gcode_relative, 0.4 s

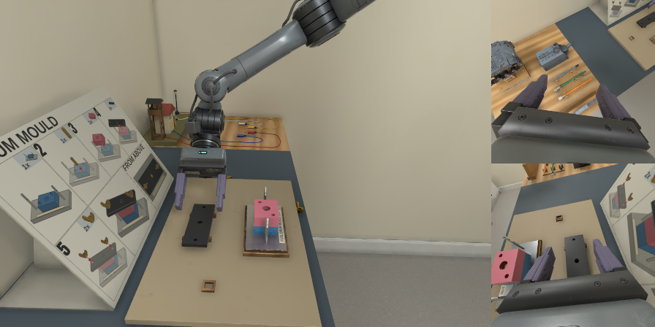R 499 -206 77, 0 81 -59, 100 0 0, 74. L 358 389 248, 57 -35 -74, -64 -75 -14, 94. Base. Camera 396 308 432, 2 -89 -45, -100 -3 2

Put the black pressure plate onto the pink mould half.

T1 G91 G1 X0.9 Y-1.1 Z-14.9
